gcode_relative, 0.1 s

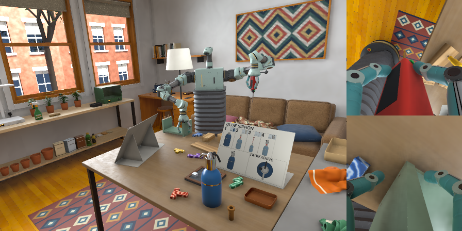R 449 -191 48, 2 3 -100, -39 -92 -3, 70, tips 0 -43 146, 37 21 147, -37 21 147. L 422 391 419, 0 1 -100, 94 34 0, 38, tips 0 24 144, 18 -21 144, -30 -3 144. Base. Camera 2322 216 705, -93 -25 -26, -24 97 -7

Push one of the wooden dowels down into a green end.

T1 G91 G1 X0.0 Y0.0 Z-1.2 A0.0 B0.0 C0.0 S70.1
T2 G91 G1 X0.0 Y0.0 Z0.0 A0.0 B0.0 C0.0 S23.1
